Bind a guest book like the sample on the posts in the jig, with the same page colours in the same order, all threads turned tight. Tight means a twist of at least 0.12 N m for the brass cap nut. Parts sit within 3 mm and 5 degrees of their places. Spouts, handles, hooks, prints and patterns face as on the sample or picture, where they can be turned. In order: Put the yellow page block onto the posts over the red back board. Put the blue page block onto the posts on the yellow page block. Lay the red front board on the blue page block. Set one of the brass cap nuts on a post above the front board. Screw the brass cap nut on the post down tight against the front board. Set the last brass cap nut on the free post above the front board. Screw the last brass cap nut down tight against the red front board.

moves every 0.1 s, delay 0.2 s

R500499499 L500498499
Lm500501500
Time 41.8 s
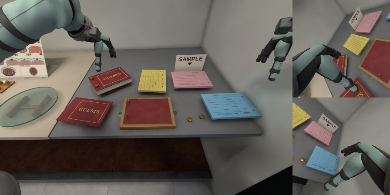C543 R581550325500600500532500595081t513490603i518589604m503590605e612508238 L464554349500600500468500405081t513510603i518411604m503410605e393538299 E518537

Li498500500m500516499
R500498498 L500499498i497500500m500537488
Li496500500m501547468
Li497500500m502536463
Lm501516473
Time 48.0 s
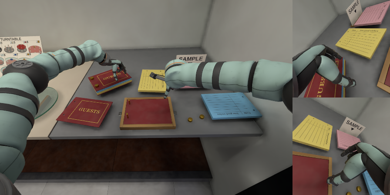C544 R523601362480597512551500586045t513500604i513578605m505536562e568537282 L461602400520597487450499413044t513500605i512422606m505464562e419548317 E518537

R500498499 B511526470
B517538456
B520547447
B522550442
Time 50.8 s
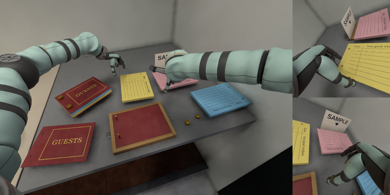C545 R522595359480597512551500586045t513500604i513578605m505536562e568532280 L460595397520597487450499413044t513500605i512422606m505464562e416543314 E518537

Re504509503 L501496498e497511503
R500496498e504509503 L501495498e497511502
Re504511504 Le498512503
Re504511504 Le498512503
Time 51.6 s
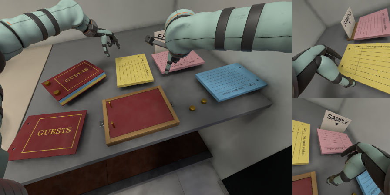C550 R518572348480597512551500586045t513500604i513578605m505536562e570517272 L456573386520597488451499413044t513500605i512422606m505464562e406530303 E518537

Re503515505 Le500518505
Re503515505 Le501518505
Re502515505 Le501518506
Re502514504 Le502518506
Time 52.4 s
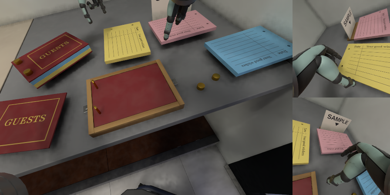C556 R513547335480597512550500587045t513500604i513578605m505536562e569502261 L450548372520597488452499413044t513500605i512422606m505464562e399518291 E518537

R500499498e499510504 Le504510506
Re499511504 Le504510506
L501501499
R501500500e499507503 Le504506504
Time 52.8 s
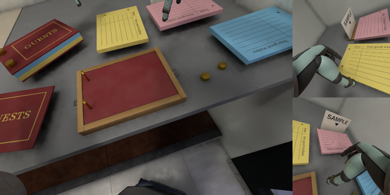C558 R510537329480597512549500587045t513500604i513578605m505536562e568496257 L448537366520597488452499412044t513500605i512422606m505464562e397515287 E518537

Re500506503
R501500499
hold
hold
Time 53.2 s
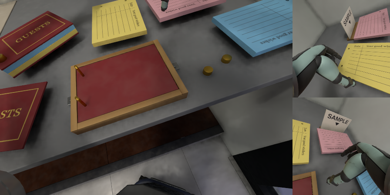C559 R510533328480597512549500587045t513500604i513578605m505536562e567494256 L447534364520597488452499412044t513500605i512422606m505464562e397512285 E518537

hold
R501500499 E500499
E492486
E477461
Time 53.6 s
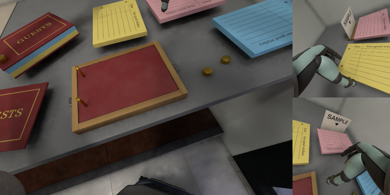C559 R510534328480597512549499587045t513500604i513578605m505536562e567495256 L447535365520597488452499412044t513500605i512422606m505464562e397513286 E518537

E461434
E454422
E461432
hold
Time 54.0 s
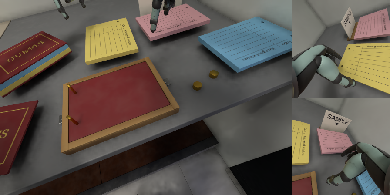C552 R502537326479597510543500590045t513500604i513578605m505536562e564497259 L437538359521597489459499409044t513500605i512422606m505464562e392515276 E514530

hold
hold
hold
hold
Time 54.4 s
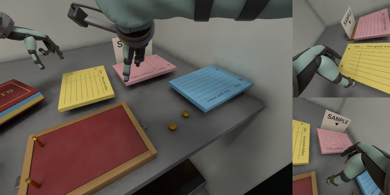C540 R489542323478597508532500595045t513500604i513578605m505536562e559503264 L420543347522597492470499405044t513500605i512422606m505464562e386521260 E506516

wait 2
R490507502500501501500 L498506507500501499500
R478517507501502502500 L495516516500502498500
R464529512501503504500 L491527527499503496500
R456535515501504505500 L488532533499504496500
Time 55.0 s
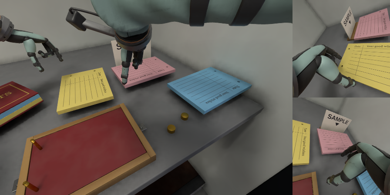C539 R486544324477597508532500595045t513500604i513578605m505536562e557504265 L419545349523597492470499405044t513500605i512422606m505464562e386522261 E506516

R461531512501504504500 L490528529499503497500e531526536
R472522507502503503500 L494520520500502498500e530523530
R486510502 L498510508500501499500e521514517
hold
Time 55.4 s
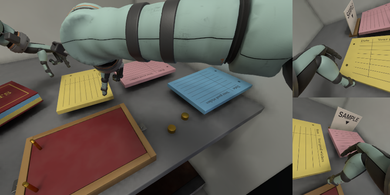C540 R470557330473596509537501593045t513500604i513578605m505536562e541513268 L415557361528595489465499406044t513500605i512422606m505464562e396529272 E506516

hold
R501498499500500501500
hold
hold
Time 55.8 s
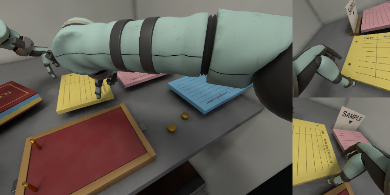C540 R466560331472595511538500593045t513500604i513578605m505536562e536516269 L414560364529595488464499407044t513500605i512422606m505464562e400532276 E506516

hold
hold
L502497496
R502498498
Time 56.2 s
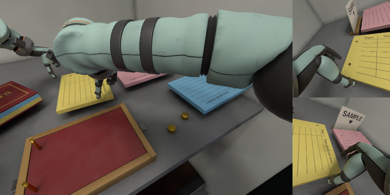C540 R466560331471595511538501593045t513500604i513578605m505536562e537516269 L414560364529595488464499407044t513500605i512422606m505464562e400532276 E506516

hold
R501498498
hold
hold
hold
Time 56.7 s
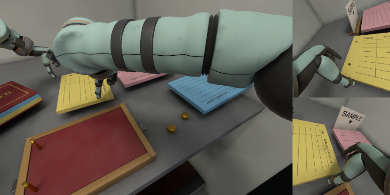C540 R466560331471595511538501593045t513500604i513578605m505536562e537516269 L414560364529595488464499407044t513500605i512422606m505464562e400532276 E506516

Re501514507
Re501523510
Re501525510 Lt499502500i500497500
R501504500t500498500i500502500e499524508 L500504498
R500513500501501500500e497522506 L499513499501500500500t500502500e502514505
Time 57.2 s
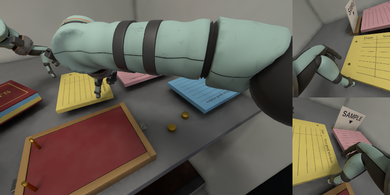C540 R466559330471595511538501593045t513500604i513578605m505536562e538522271 L414559363529595488464499407045t513500605i512422606m505464562e400532276 E506516

R499517501 L500517499e499518505
R498518500 L501518498e498517503
R497512500 L505512497
R495505501 L509505495
